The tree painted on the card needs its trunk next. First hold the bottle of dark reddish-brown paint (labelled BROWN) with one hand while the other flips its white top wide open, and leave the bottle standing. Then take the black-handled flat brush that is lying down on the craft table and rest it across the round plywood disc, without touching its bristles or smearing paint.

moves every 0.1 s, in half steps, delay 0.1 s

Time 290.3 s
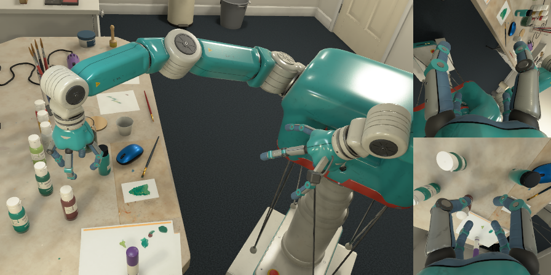C540 R440659401500600500600500499055t500465623i534500623m500534623r466500623e491608452 L557628389457579544410466472126t500573623i573500623m500427623r427500623e649593346

hold
R497496477495500505500
R493492454492500511500
R491492448492500511500
R493494454493500509500
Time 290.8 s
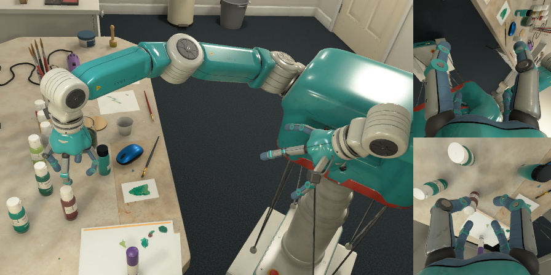C540 R438658395495600497600505499055t500465623i534500623m500534623r466500623e493609448 L557628389457579544410466472126t500573623i573500623m500427623r427500623e650593346

R498496475495500505500
R501496494
R500494502
R500496500
hold
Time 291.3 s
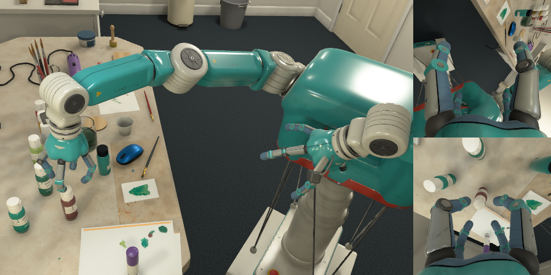C540 R438658390492599494600508499055t500465623i534500623m500534623r466500623e495612442 L557628389457579544410466472126t500573623i573500623m500427623r427500623e650593346

hold
R498520498500502502500t500504500i495500500m500495500r504500500
R497546493500506500500t500505500
R495562495t500505500r504500500
R495566495498502500500t500504499i494500498m500494498r505500499
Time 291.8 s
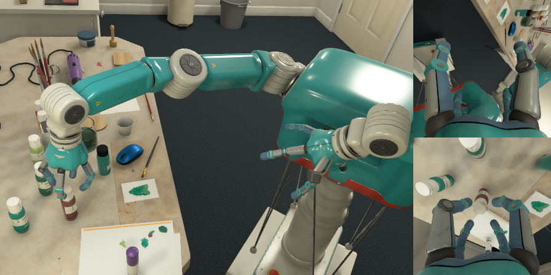C540 R437665389492600494600508496048t500469623i531500623m500531623r469500623e495615440 L557628389457579544410466472126t500573623i573500623m500427623r427500623e649593346

R496556497t500510497i485500495m500485495r515500496
R498540500t500500501i501500500m500501500r501500500
R500520498t500498501i504500501m500504501
hold
hold
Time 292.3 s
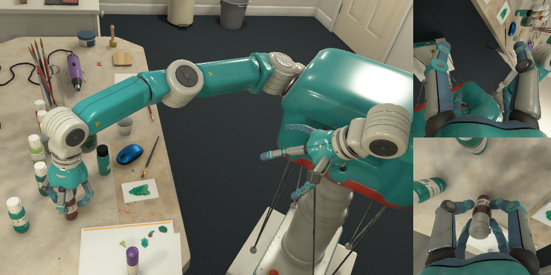C540 R436677388492599494600508496041t500472623i527500622m500527622r473500622e494622440 L557628389457579544410466472126t500573623i573500623m500427623r427500623e649593346

Rt500504500i497500501m500497501r503500501
Rt500505500
Rt500505500i496500500m500496500r504500500
Rt500505500i494500500m500494500r505500500
Rt500505500i494500500m500494500r505500500
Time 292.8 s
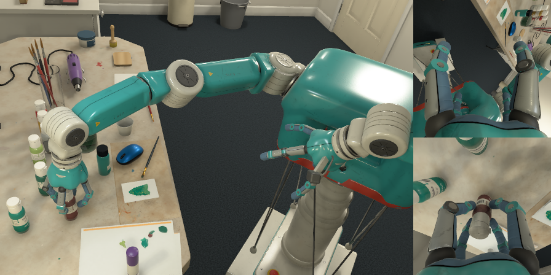C540 R436676388492599494600508496035t500476623i525500623m500525623r475500623e494622440 L557628389457579544410466472126t500573623i573500623m500427623r427500623e650593346

Rt500505500r505500500
Rt500505500i494500500m500494500r505500500
Rt500499500i499500500m500499500r505500500
Rt500506497i491500496m500491496r508500497
Rt500517491i476500487m500476487r522500488
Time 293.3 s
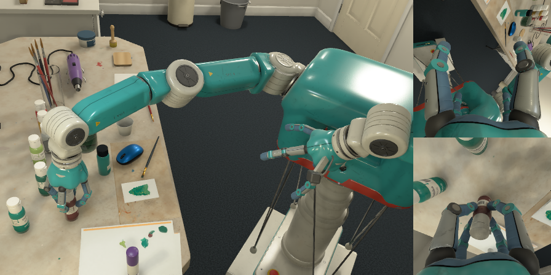C540 R436676388492599494600508496029t500479624i522500624m500522624r480500624e494622440 L557628389457579544410466472126t500573623i573500623m500427623r427500623e649593346

Rt500526484i465500475m500465475r533500476
Rt500527482i463500472m500463472r535500473
Rt500526483m500464473
Ri464500473
Rt500523486i466500477m500466477r531500478
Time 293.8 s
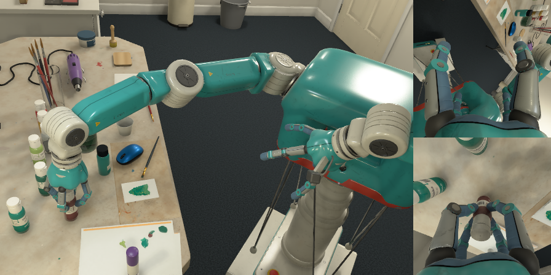C540 R436676388492599494600508496024t500482622i520500623m500520623r482500622e494622440 L557628389457579544410466472126t500573623i573500623m500427623r427500623e649593346

Rt500519490i473500484m500473484r525500485
hold
R502492502 L500498502502498500500
R505470505 L492504501508492503500
R511442510 L482510501513484506500
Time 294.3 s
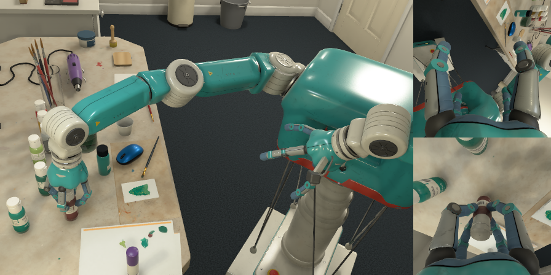C540 R436676388492599494600508496025t500481623i520500623m500520623r482500622e494622440 L556628389456578544411466471126t500573623i573500623m500427623r427500623e650593345

R516416512 L476514500519478509500e505510493
R520400515 L474516500521474511500
R526396514500504500500t500522487i469500480m500469480r529500481e508432525 L474516498523474511500
R537400511500510500500t500524485i466500477m500466477r532500478 L472516498523474509500
R555424508500520498500t500526483i464500473m500464473r534500474 L472518500523474509500
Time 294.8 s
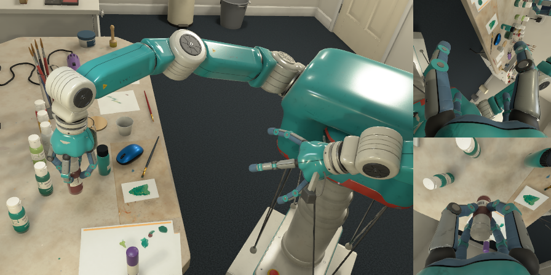C540 R441652391491599494599508494024t500481623i520500623m500520623r482500622e494606448 L549633388440565546423467446126t500573623i573500623m500427623r427500623e651596343

R570448506501528496500 L471518502521474509500
R576466503501534496500 L471516502521474509500
R581476500501536496500r534500475 L471516502523474511500
R579482499501536494500t500521488i470500481m501470481r528500482 L471518502523474511500
R579484499501536494500 L472516500521474509500
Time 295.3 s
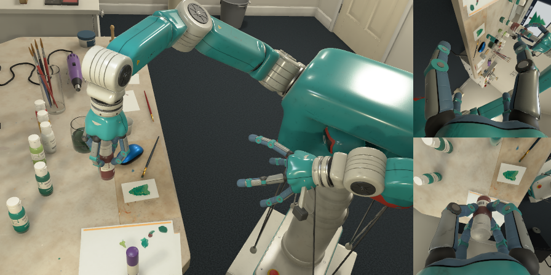C540 R461641392493600497594505466024t500482622i520500623m500520623r482500622e496593459 L540638388424550542442475423126t500573623i573500623m500427623r427500623e649597343

R579482499501536496500t500519490i472500484m501473484r525500485 L471516502521474509500
R579482499499536496500m501473484 L471516504523474511500
R579482501499538496500m501473484 L471514502523474511500
R577482501501538494500i472500483m501473484e517472507 L469514502521474509500
R579482499501536494500 L467516501521474509500
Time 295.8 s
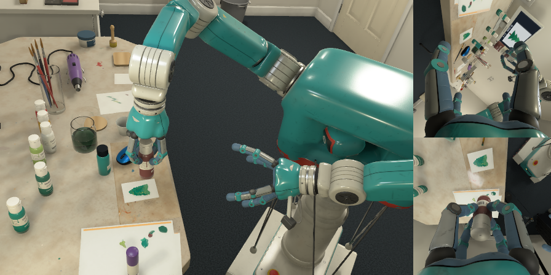C540 R482638392496600499577502436025t500481623i520500623m500520623r482500622e498586464 L532643387411535530465489407126t500573623i573500623m500427623r427500623e641590352

R577482499501534496500 L463514503521476509500
R567484500501532496500 L450508507513484508500
R555486500501526496500 L440502511505490505500
R532492501500514498500 L441500514e457522530
L452498513e466520523
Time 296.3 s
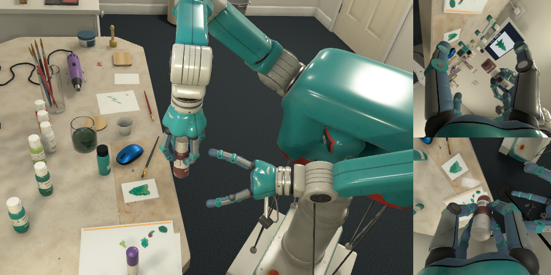C540 R500634392500600500556501417025t500481623i520500623m500520623r482500622e503580464 L518646388405526519480500402126t500573623i573500623m500427623r427500623e628592361

L473496508e482512512
L493496503e495504503
R502496502
hold
hold
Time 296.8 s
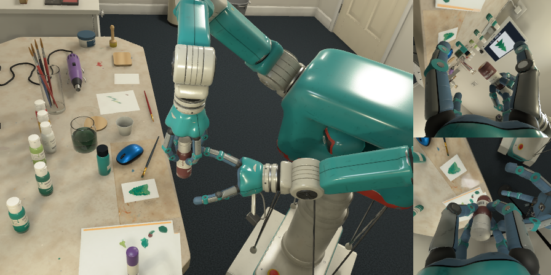C540 R501634392500600500556500417025t500481623i520500623m500520623r482500622e503580464 L513646390405526519480500402126t500573623i573500623m500427623r427500623e624595364

hold
Rm501473484 L491496507
Rm501473484 L482492512
Rm501473484 L484486510
Rm501473484 L493480503
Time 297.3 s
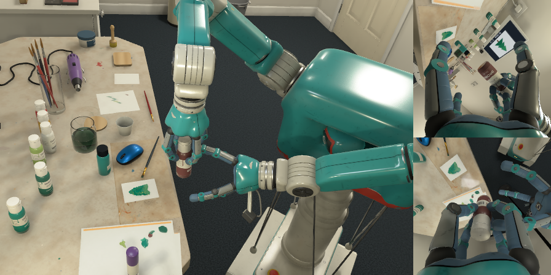C540 R500634392500600500556500417025t500481623i520500623m500520623r482500622e503580464 L510646391405526519480499402126t500573623i573500623m500427623r427500623e623595366

Rm501473484 L498476502502500500500
Rm501473484 L498472502
Rm501473484 L495470503500500500500
Rt500522487i469499480m501470481r529499481 L493470503r494500498
Rt500524485i467499477m501467478r532499478 L492470503r490500496
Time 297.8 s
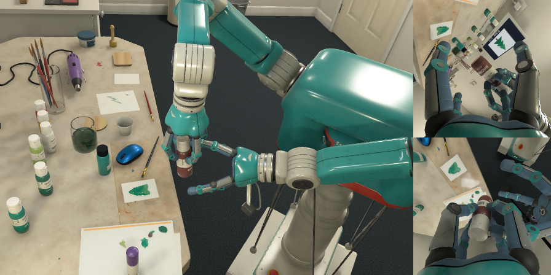C540 R500634392500600500556500417025t500481623i519500623m500519622r481500623e503580464 L509640391405526519480500402126t500573623i573500623m500427623r437500626e623593366

Rt500527483i464499474m501465475r535499474 L492470503r485500495
Ri465499475m501465476r535499474 L493476503r480500493
Rm501465476r535499474 Lr476500491
Ri465499475m501465475r535499474 Lr494500497
Lr503500501
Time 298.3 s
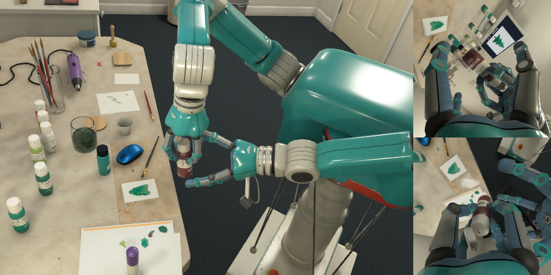C540 R501634392500600500556500417024t500481623i519500622m500519622r481500623e503580464 L508636392405526519480500402126t500573623i573500623m500427623r422500621e623592367

hold
Lr504500502e499506494
Le502514484
Le503522478
Le505524477
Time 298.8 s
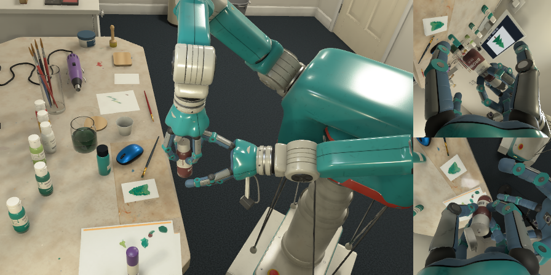C540 R501634392500600500556500417024t500481623i519500622m500519622r481500623e503579464 L508636392405526519480500402126t500573623i573500623m500427623r427500623e623593366

Le503524478
Le503520482
Le502520484
L500498500e502522484
Le502524484
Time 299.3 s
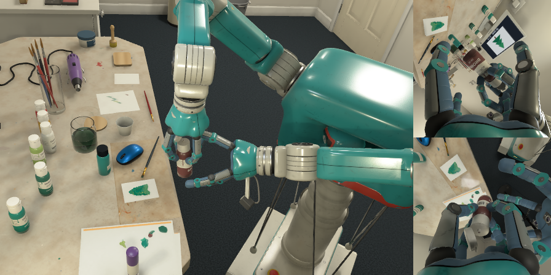C540 R501634392500600500556500417024t500481623i519500622m500519622r481500623e503579464 L508636392405526519480500402126t500573623i573500623m500427623r427500623e624599361

L502496500e505528480
Le505530480
L502500500
L508510501e502528484
Rt500526482i465499475m501465475r535499473 L508518499e505532482
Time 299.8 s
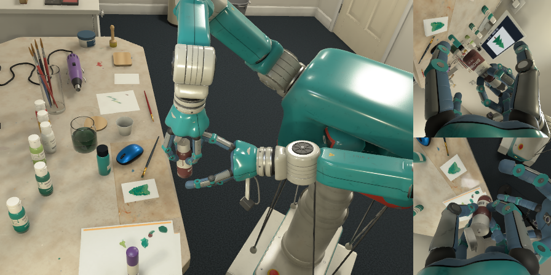C540 R501634392500600500556500417024t500481623i519500622m500519622r481500623e503580464 L508637391405526519480500402126t500573623i573500623m500427623r427500623e625605357

L494516501e492524499
L477508507e482512515
L468500511e474504527
L466500509e474506528
L469500508e474510527
